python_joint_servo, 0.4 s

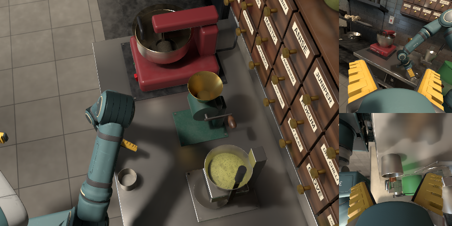R joints 15 37 3 119 139 -76 6, 332 -309 88, -70 -25 -67, 34 -94 0, 87. L joints 0 12 -5 137 91 62 37, 442 45 329, 32 -94 -9, -93 -33 14, 87. Torso joints 150. Camera -298 -351 1529, 47 -11 -87, -22 -98 0
right.servo_j([0.267, 0.653, 0.049, 2.080, 2.435, -1.320, 0.106])
right.gripper.move(0.087)
left.servo_j([-0.003, 0.203, -0.079, 2.382, 1.585, 1.082, 0.639])
left.gripper.move(0.087)
torso.move(0.150)

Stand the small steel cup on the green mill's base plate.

right.servo_j([0.229, 0.779, 0.016, 2.018, 2.471, -1.479, 0.141])
